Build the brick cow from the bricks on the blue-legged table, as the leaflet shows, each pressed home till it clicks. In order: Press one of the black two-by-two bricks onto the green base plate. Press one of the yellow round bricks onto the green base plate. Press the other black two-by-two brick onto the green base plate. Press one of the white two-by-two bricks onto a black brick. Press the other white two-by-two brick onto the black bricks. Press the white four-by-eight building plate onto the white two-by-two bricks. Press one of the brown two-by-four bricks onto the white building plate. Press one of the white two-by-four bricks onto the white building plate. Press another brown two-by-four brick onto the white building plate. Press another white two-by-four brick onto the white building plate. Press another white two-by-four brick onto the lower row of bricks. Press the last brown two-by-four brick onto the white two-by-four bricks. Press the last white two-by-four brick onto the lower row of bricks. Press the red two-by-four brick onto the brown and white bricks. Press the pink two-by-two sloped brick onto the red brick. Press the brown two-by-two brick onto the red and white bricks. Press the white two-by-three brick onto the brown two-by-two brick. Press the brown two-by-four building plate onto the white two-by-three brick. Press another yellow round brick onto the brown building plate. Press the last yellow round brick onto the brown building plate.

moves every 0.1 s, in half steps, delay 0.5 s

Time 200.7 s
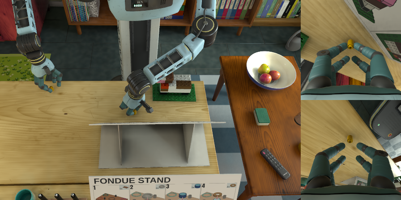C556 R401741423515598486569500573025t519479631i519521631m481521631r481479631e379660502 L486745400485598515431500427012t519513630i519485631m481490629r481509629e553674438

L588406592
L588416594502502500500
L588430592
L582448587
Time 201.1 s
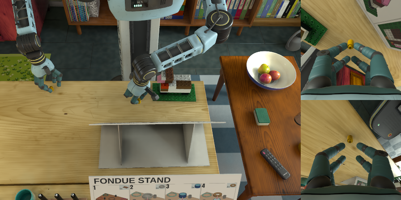C556 R401741423515598486569500573025t519479631i519521631m481521631r481479631e379660502 L492730406485598514431500428012t519513630i519485631m481491629r481508629e566665437

L567480569504504498500
L546506550
L525518529
L513516513
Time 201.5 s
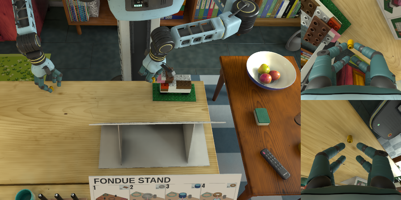C556 R401741423515598486569500573025t519479631i519521631m481521631r481479631e379661502 L506713421484598513431499428012t519513630i519485631m481491629r481508629e586657442

L506510506
hold
hold
hold
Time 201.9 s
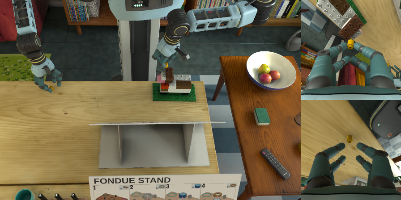C556 R401740423515598486569500573025t519479631i519521631m481521631r481479631e379661502 L518708433485598514430499429012t519513630i519485631m481491629r481508629e599655449

L500500502t500495499i500510496m500503499r500497499
L500502502t500489496i500520491m500512494r500488494
Lt500482491i500529483m500521487r500479487
Lt500480490i500530483m500521487r500479487
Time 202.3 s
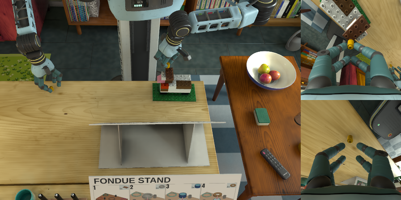C556 R401741423515598486569500573025t519479631i519521631m481521631r481479631e379661502 L519710434485598515429500429012t519513630i519485631m481491629r481508629e600656450

Li500530482m500521487r500479487
hold
hold
L502502502
